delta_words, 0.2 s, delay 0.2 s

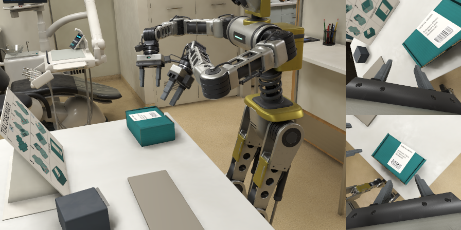R -121 477 1589, -7 89 -45, -95 8 31, 59. L -42 482 1390, -53 78 -34, 43 59 69, 59. Base. Camera 1502, -2 36 93, 100 5 0

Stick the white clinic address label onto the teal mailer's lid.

R right 8 up 22 away 37 tipaway 3 cw 12 tipright 2 open 11 L right 18 up 23 near 47 tipaway 7 ccw 10 tipright 2 open 11 B500500500
